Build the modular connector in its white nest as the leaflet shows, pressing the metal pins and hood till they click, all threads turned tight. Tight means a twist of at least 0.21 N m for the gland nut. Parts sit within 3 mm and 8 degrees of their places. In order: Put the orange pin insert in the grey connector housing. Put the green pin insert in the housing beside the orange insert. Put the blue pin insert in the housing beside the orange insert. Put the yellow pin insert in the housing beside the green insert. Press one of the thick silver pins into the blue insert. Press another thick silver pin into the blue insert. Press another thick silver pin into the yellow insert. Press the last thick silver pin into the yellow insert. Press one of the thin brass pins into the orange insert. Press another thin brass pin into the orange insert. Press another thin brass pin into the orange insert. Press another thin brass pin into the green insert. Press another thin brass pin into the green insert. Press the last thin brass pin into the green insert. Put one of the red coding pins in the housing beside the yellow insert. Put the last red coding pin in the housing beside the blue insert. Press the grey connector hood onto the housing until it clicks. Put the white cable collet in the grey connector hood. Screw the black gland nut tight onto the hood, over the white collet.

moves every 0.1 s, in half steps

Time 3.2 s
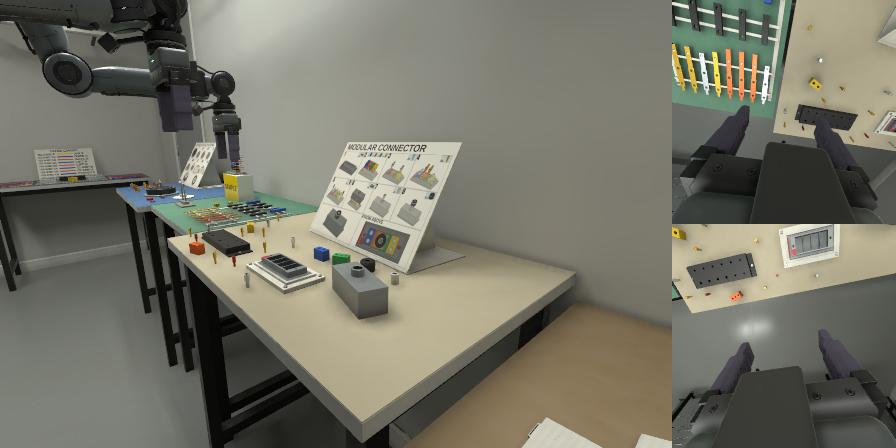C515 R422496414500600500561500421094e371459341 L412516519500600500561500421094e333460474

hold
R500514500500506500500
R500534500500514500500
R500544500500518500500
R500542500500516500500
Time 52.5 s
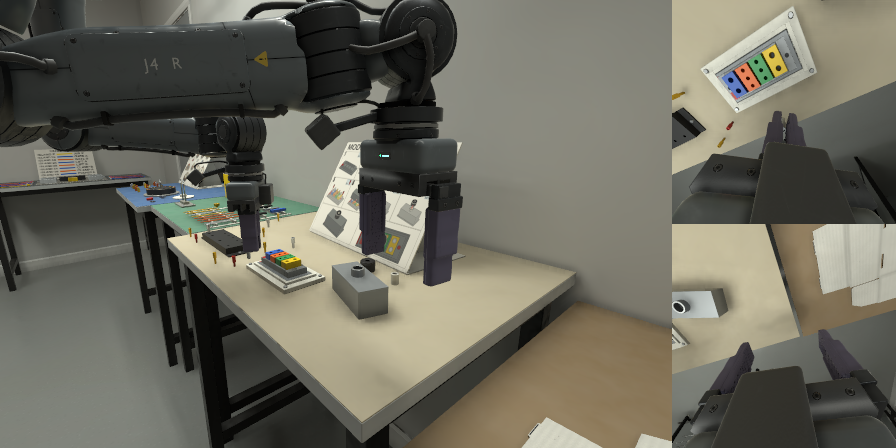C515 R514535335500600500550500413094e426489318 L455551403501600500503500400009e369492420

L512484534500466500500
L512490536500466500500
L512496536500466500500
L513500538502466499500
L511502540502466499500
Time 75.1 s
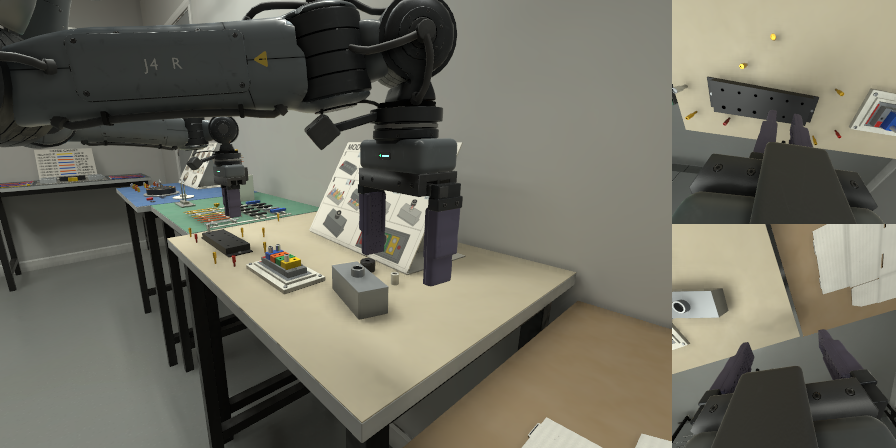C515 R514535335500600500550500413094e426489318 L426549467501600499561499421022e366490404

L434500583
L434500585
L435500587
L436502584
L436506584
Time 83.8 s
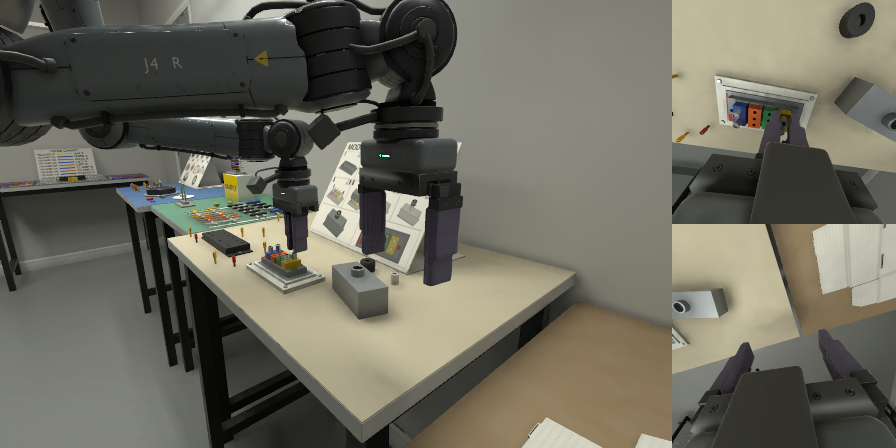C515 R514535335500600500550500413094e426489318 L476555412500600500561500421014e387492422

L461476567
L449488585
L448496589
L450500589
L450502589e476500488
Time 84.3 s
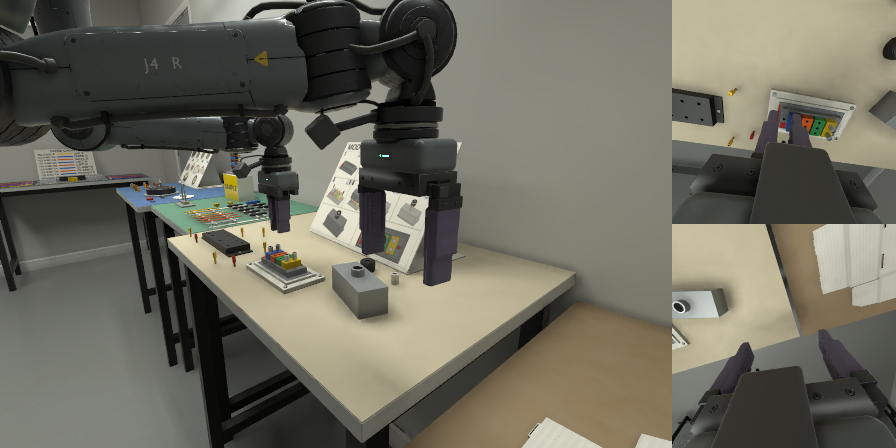C515 R514535335500600500550500413094e426489318 L463551434500600500561500421020e375493420

L449506585
L454512579
L466528557
L482540532
L492536515
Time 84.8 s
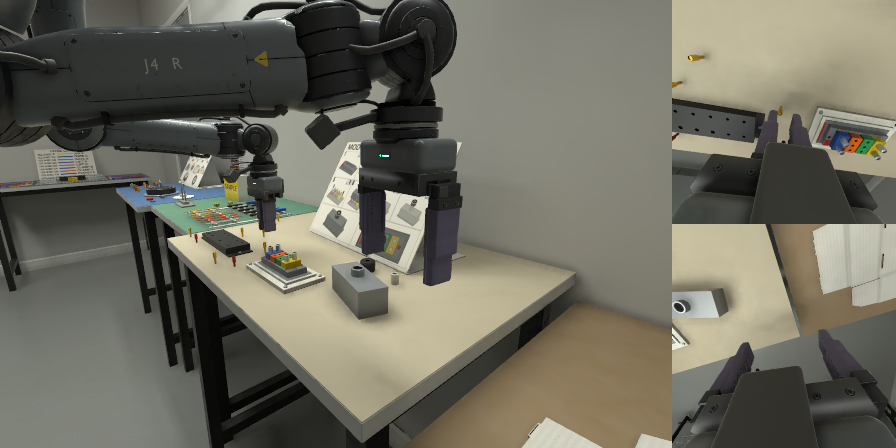C515 R514535335500600500550500413094e426489318 L453557452500600500561500421020e371493421

L497524505
L500512500
hold
hold
hold
hold
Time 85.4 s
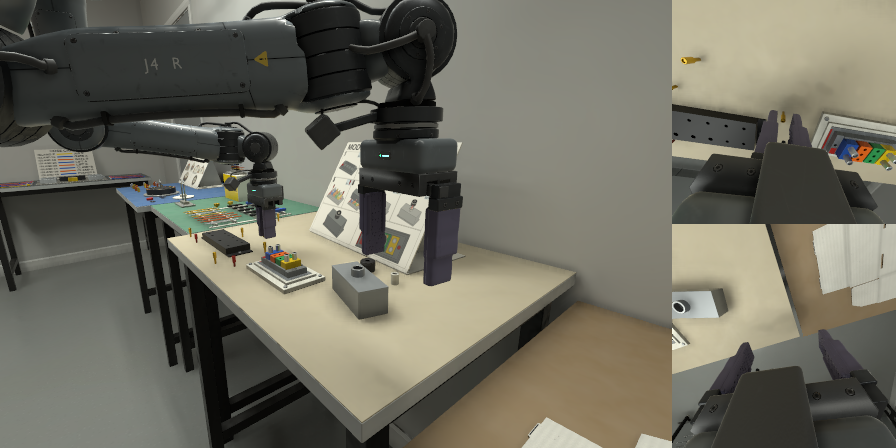C515 R514535335500600500550500413094e426489318 L452560452500600500561500421020e370493423

L501510498
L501518498499500498500
L500522500
L500522500500500500480
L500516500
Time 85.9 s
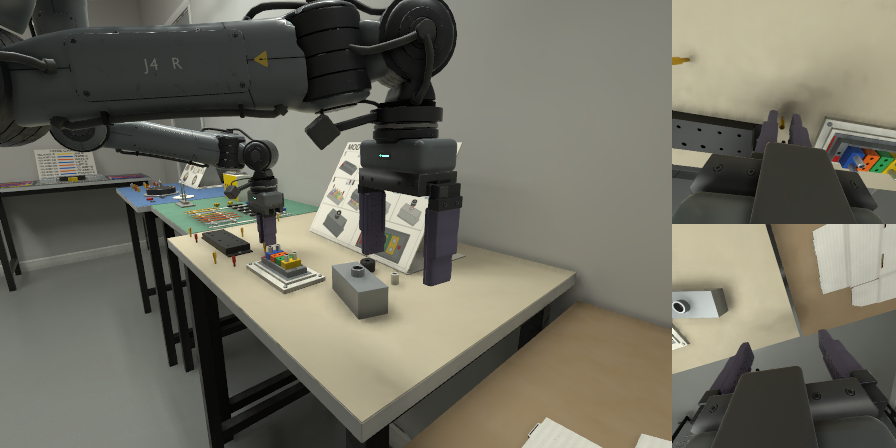C515 R514535335500600500550500413094e426489318 L452565452500600500561500421020e370492426

L500508500
L500504500
hold
hold
hold
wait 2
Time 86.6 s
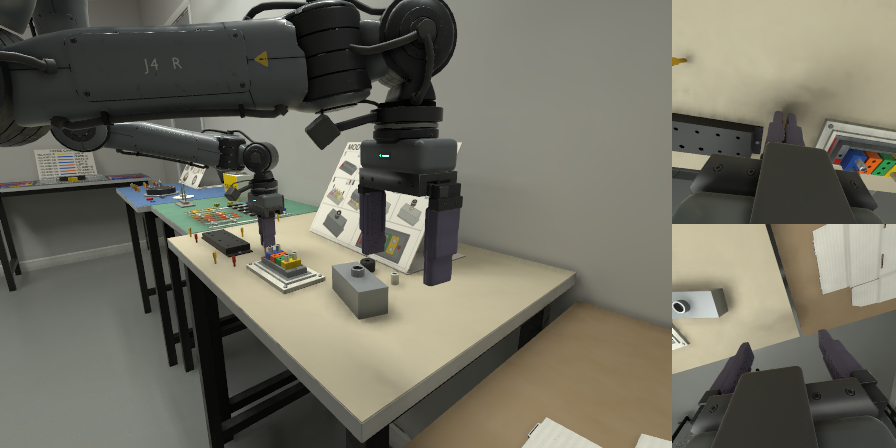C515 R514535335500600500550500413094e426489318 L452566452500600500561500421006e370492426

L501478498
L502452493
L506430478
L515420456
L526438430
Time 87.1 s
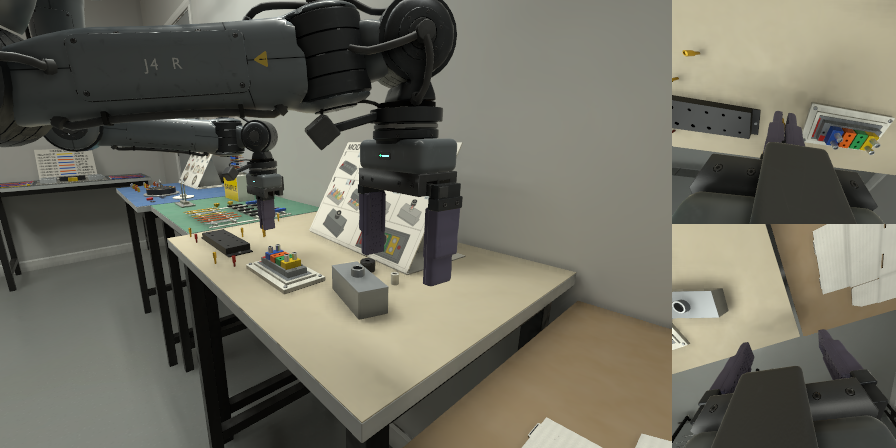C515 R514535335500600500550500413094e426489318 L454552447501600500561500421006e370492418

L533466410
L537488400
L537500402
L531514417
L522526438
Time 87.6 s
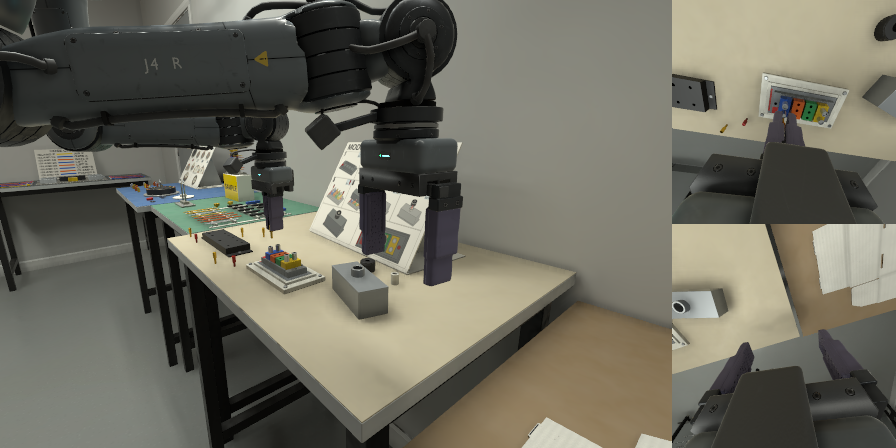C515 R514535335500600500550500413094e426489317 L463549422500600501561500421006e374493420

L511528466
L505522488
L502512499
hold
L500500500
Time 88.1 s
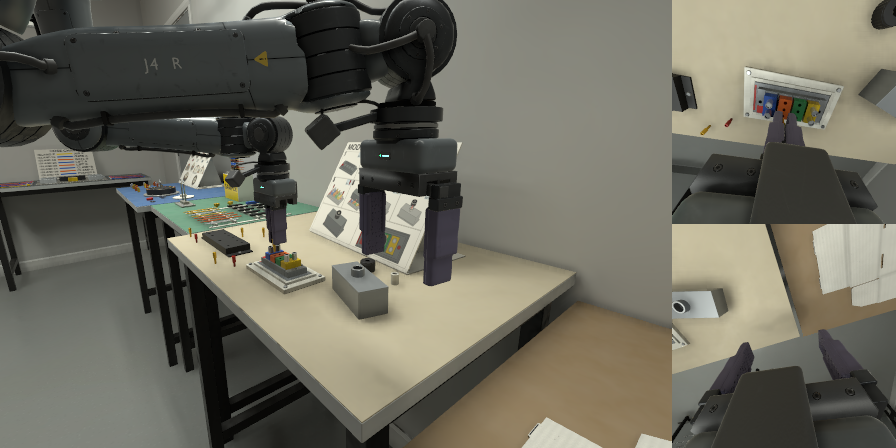C515 R514535335500600500550500413094e426489318 L465553417500600500561500421006e376493421

hold
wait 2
L500504500
L500508500
L501510502
L500510500
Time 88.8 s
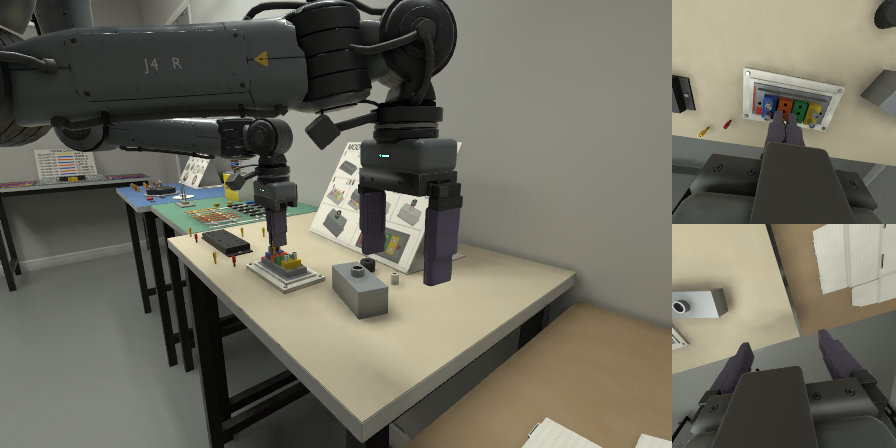C515 R514535335500600500550500413094e426489318 L465555417500600500561500421006e376493422

L500510500
L500508500
L500506500
hold
hold
L498508501
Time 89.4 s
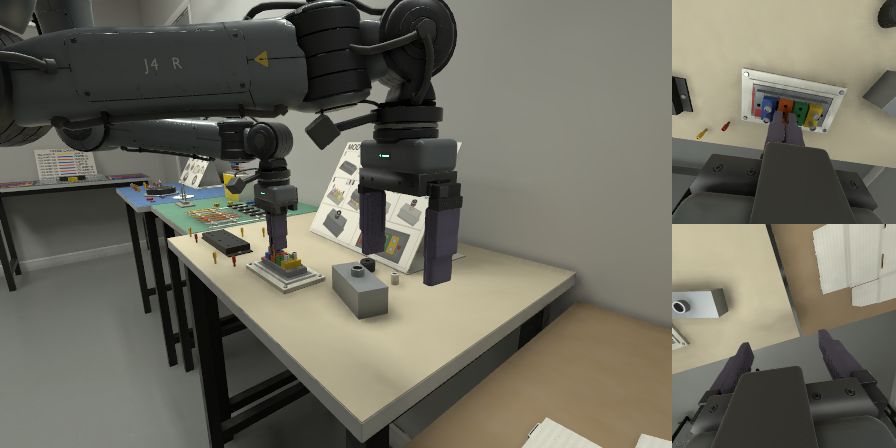C515 R514535335500600500550500413094e426489318 L465557417500600500561500421006e376493423

L498514501
L498516501
L498516501
L498518499
L496520499
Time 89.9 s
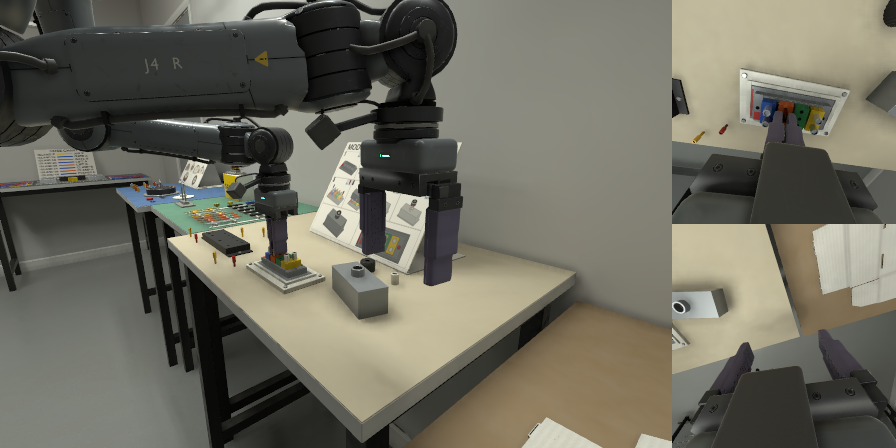C515 R514535335500600500550500413094e426489318 L465559417501600500561500421006e376493424

hold
hold
L498506501500500500510
L498500501500500500506
L500498500
